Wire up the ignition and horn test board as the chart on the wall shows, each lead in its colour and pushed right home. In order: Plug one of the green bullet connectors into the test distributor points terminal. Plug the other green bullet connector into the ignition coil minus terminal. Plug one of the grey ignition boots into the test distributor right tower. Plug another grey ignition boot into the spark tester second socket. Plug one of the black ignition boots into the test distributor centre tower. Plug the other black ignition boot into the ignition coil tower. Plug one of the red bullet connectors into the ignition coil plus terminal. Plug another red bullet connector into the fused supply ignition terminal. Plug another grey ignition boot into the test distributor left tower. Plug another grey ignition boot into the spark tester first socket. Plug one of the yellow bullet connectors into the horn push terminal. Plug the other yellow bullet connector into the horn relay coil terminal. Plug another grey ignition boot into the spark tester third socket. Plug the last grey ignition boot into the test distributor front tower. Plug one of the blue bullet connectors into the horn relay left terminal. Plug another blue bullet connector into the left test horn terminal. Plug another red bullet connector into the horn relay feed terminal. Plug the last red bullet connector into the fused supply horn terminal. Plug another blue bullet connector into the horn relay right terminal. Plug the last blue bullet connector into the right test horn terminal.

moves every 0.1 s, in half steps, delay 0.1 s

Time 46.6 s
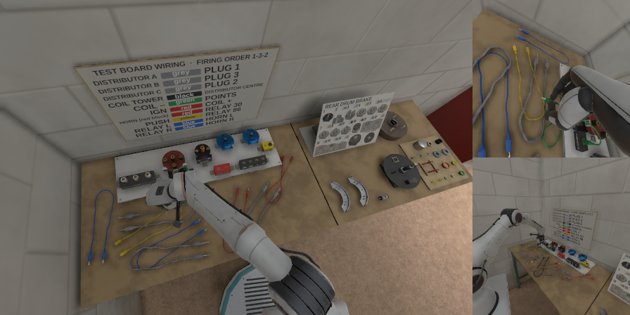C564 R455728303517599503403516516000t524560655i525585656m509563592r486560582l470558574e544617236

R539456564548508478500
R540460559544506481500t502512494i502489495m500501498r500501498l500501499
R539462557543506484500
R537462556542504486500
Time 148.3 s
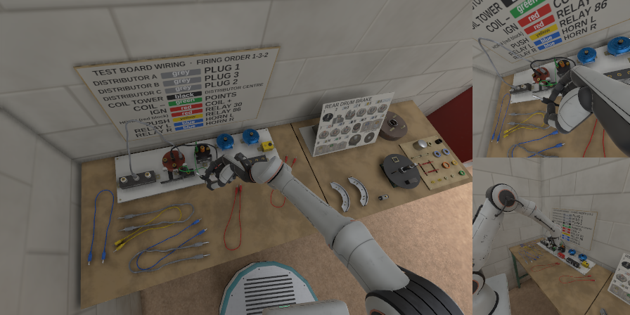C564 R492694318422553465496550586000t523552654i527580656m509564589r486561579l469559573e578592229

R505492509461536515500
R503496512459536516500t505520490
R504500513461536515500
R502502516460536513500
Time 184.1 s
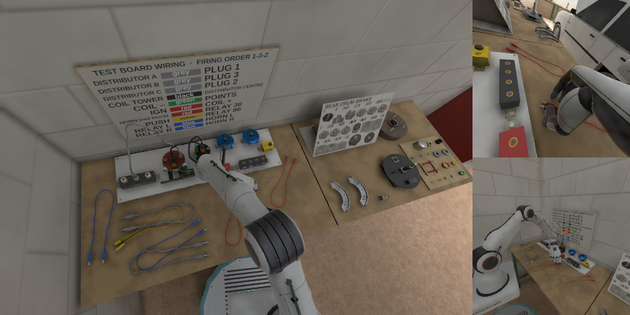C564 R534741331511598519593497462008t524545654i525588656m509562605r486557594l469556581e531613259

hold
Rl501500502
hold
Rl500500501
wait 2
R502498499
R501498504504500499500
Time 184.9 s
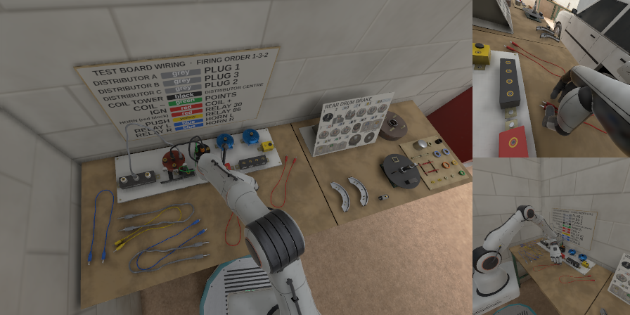C564 R534742331511598518593497463008t524545654i525588656m509562605r486557594l470556585e531613259

R502498508506498498500
R503500510
R503500510504498499500
R503500510506498498500
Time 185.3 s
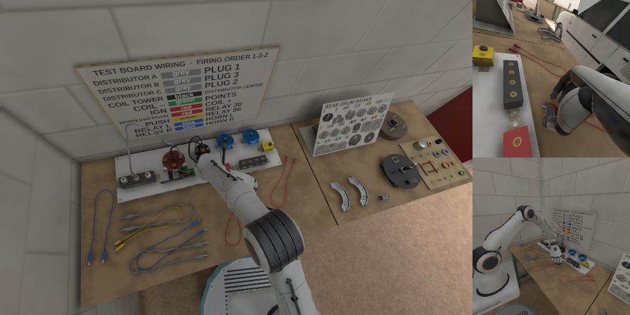C564 R534742333511597521593497464008t524545654i525588656m509562605r486557594l470556585e531613259

R500500508506496498500
R500500508506496498500
R502502508506498498500
R502502508506498498500
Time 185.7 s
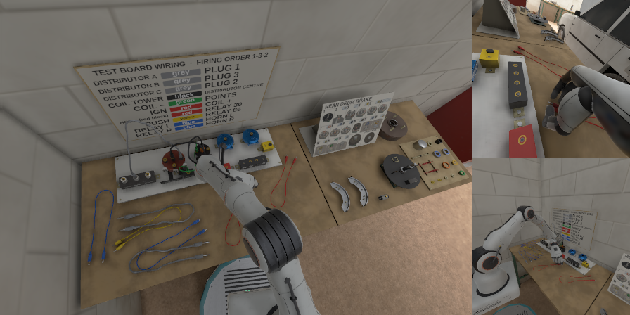C564 R534742336512596525594497466008t524545654i525588656m509562605r486557594l470556585e531614259

R502500508
R502500508504498499500
R503502510506498498500
R502504508506498498500
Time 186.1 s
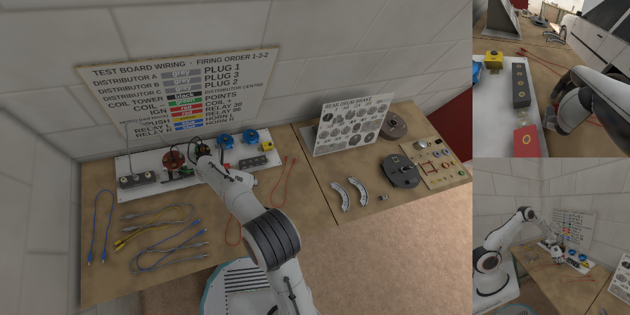C564 R534743338513595528594497467008t524545654i525588656m509562605r486557594l470556585e530615260

R502504508505498496500
R504506505
R503508503502498499500
R502508501
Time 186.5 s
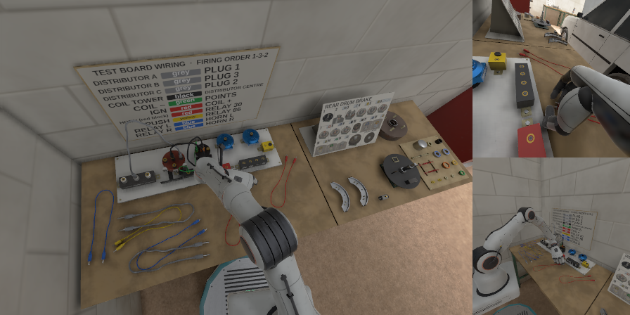C564 R534744340514594531595496468008t524545654i525588656m509562605r486557594l470556585e529616261

R502508499
R502510499502500499500
R502510499
R501498498
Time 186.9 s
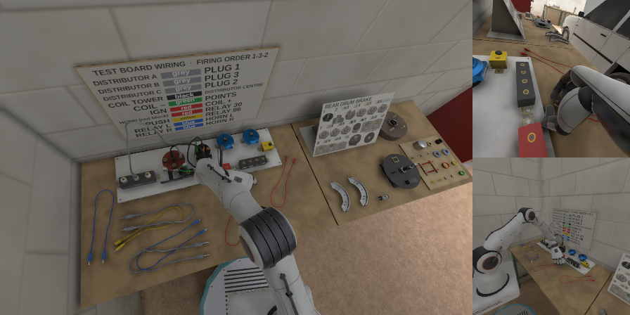C564 R534746340514594532595497469008t524546654i525588656m509562605r486557594l470556585e529617261

R504496499t500499501
hold
hold
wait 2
R501500498502500506500
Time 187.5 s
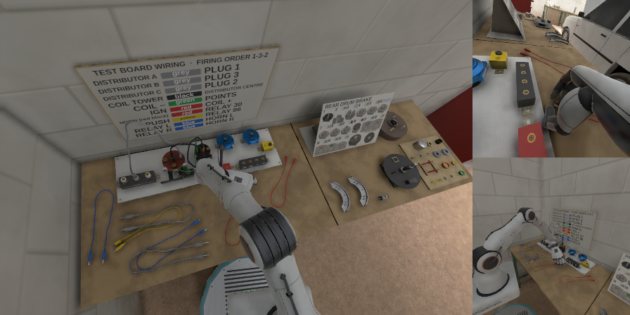C564 R534745340514594532595497469009t524545655i525588656m509562605r486557594l470556585e529617261

R503502497504500515500
R505502496506500521500
R504500493506500521500
R501498489504500515500
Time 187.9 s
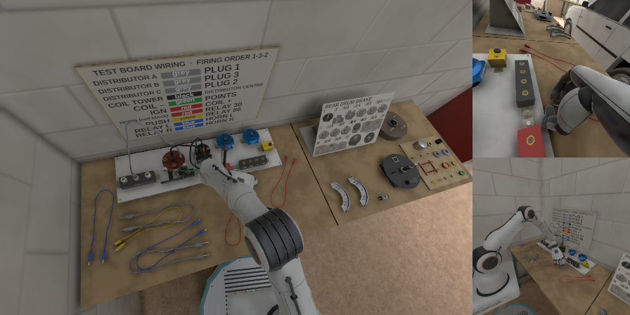C564 R534746340505594535595506469008t524545655i525588656m509562605r486557594l470556585e532613260

R499498488
R497500488
R497498488
R499498488499500496500
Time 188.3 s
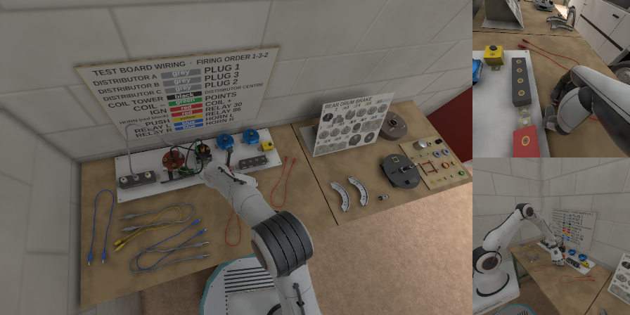C564 R533747338499593537594513469008t524545655i525588656m509562605r486557594l470556585e534610258

R501498487498500494500
R499500488498500494500
R499500488498500494500
R499500488498500494500
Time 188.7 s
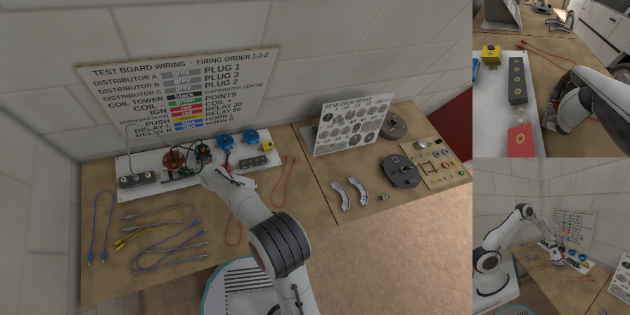C564 R533747336502593536595510469008t524545655i525588656m509562605r486557594l470556585e532610257

R499500488498500494500
R499500488498500492500
R499500488498500492500
R498500486498500494500
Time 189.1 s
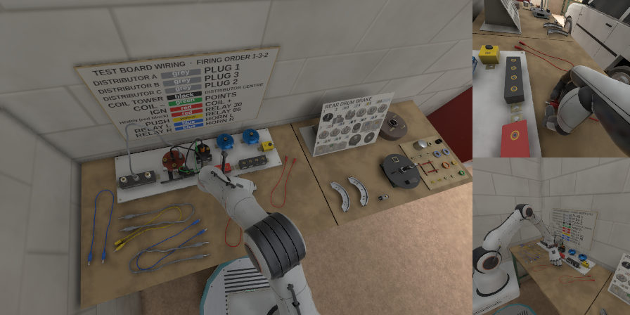C564 R533747334507594534595505469008t524545655i525588656m509562605r486557594l470556585e530611257

R496500487498500494500
R497500488498500494500
R497500488498500494500
R499498488497500497500
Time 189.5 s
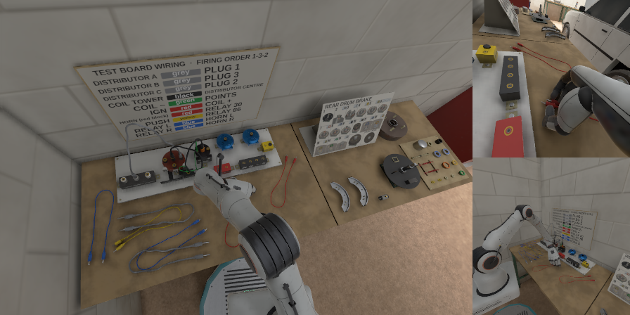C564 R532747331511594533595500469008t524545655i525588656m509562605r486557594l470556585e528612257

R499498488497500497500
R499498488499500496500
R497500488
R499500488
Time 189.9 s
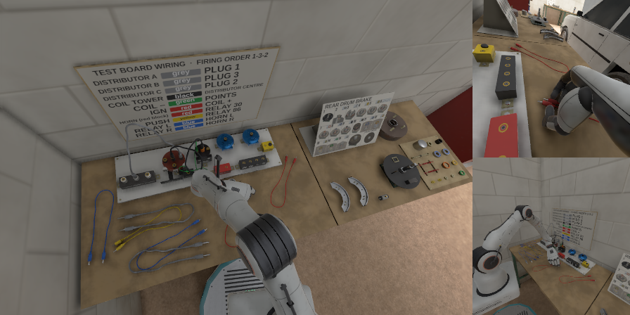C564 R531747329514594532595496469009t524545655i525588656m509562605r486557594l470556585e527613256

R499500488
R499500488
R499500490
R503498495
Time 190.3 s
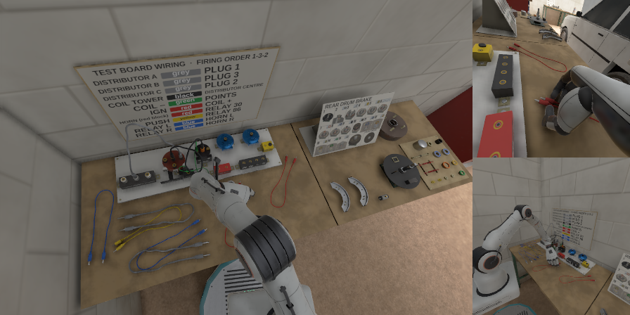C564 R531747326514594532595496469008t525545655i525588656m509562605r486557594l470556585e526612255

R505498503t499500500
R507498509t499500500
R507498510
R507498510
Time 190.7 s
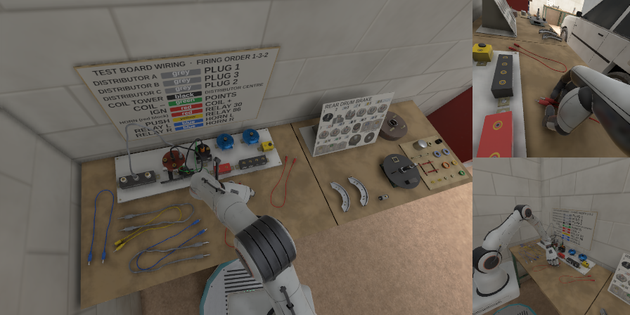C564 R531747327514594532595496469008t524545654i525588656m509562605r486557594l470556585e526612256

R507498509
hold
hold
hold
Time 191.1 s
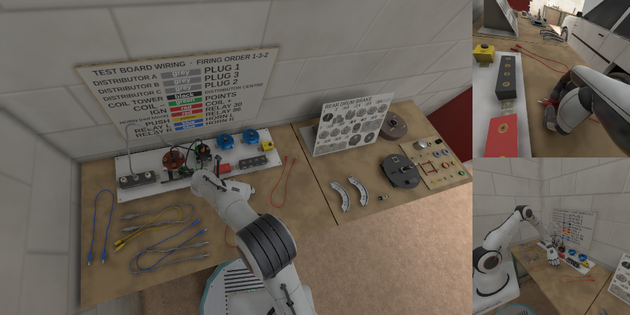C564 R532747329514594531595496469008t524545654i525588656m509562605r486557594l470556585e527613257

R502498499
R502496499t500503500i500497500
R502488499t501502499i500498499m500500499r500500499l500500499
R502482501498498501500t501500500i499500500m499500500r500499500l501500500
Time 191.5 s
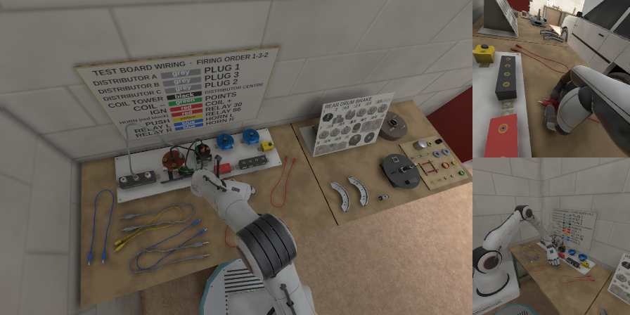C564 R532747329514594532595496469007t524546655i525588656m509562605r486557594l470556585e527613256

R505480509494494502500t500501499i500498499
R506484519491488505500t500505498i501494498m500500497r500500497l501500498
R507492525487484506500t501510496i502490496m500500495r500500496l500500496
R507498525485484506500t500498501i500501501m500500501r500500501l500500501
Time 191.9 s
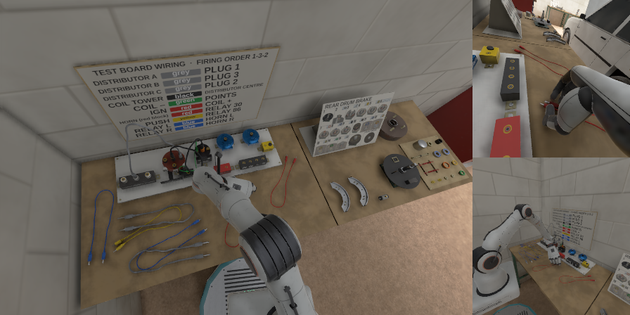C564 R532744331511595528597496474003t525549653i525585655m509562604r486557593l470556584e529611256

R507500523487486506500t499496503i499504503
R506500519491488505500t499495503i499505503
R505504509
R501506502
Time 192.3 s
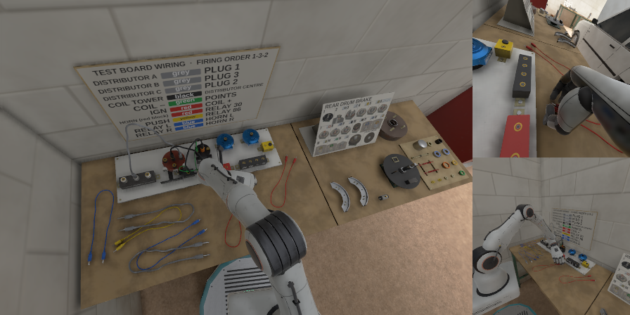C564 R533744336505598519599498485004t524548655i526585657m509562605r486557594l470556585e532612258

R499504498500500500500
hold
hold
hold
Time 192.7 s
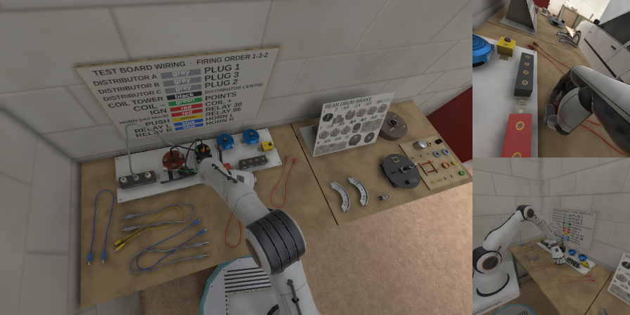C564 R533745336505598519599498486004t524548655i526585657m509562605r486557594l470556585e531612259

R502500499
R502504499
R504506499
R503508497
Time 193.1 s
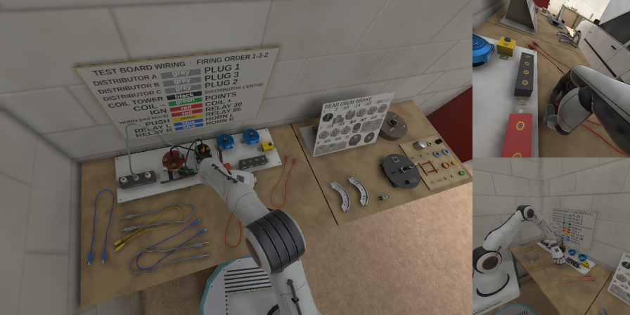C564 R533746336505598519599498486004t524548655i526585657m509562605r486557594l470556585e531613259

R501508498
R501506498
R501504498
R501506498
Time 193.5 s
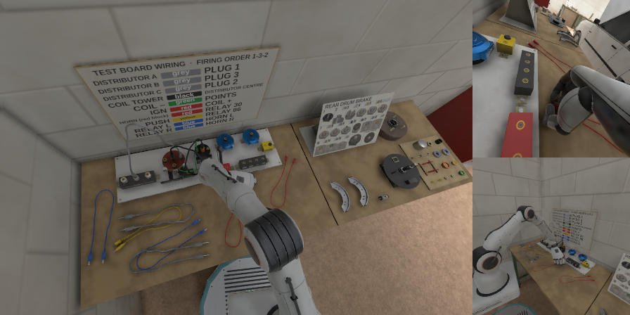C564 R533747336505598519599498486003t524549654i526585657m509562605r486557594l470556585e531614260

R502498499
hold
Rt500499501
hold
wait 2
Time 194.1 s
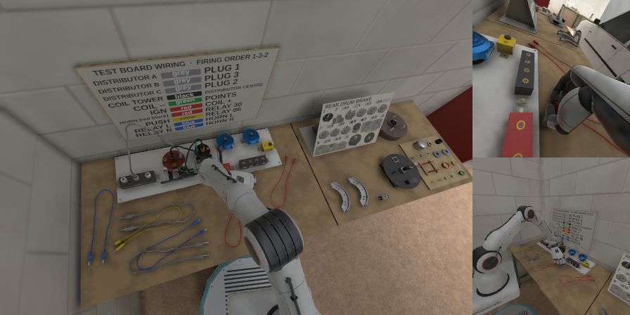C564 R533747336505598519599498486004t525549654i526585657m509562605r486557594l470556585e531614260

R501500498
R501502498
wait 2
Rt500502501i500497500
Rt500504501i500495500
Ri500495500
Rt499503500i500495500
Rt500503500i501495500
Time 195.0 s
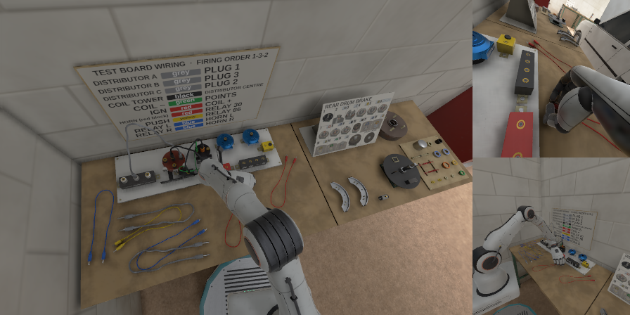C564 R532747336505598519599498486000t525552655i526581657m509561605r486557594l470556585e531614260

Ri501495500
Rt500503500i501495500
Rt500503500
Rt500500499i500498499
